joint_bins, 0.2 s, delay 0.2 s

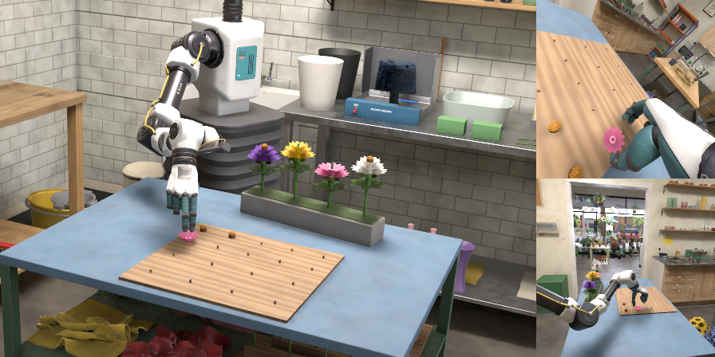R joints 27 41 79 19 -75 31, 523 -572 965, 2 -1 -100, 78 -63 2, 63, tips 14 8 125, 23 86 126, 7 86 126, -10 41 66, -21 39 60. Torso joints 391. Base. Camera 1973 -1709 1702, -68 66 -32, 68 73 6

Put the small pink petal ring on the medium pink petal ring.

127 126 124 126 133 128 168 128 128 128 128 128 128 128 128 128 128 128 128 128 128 128 128 128 128 128
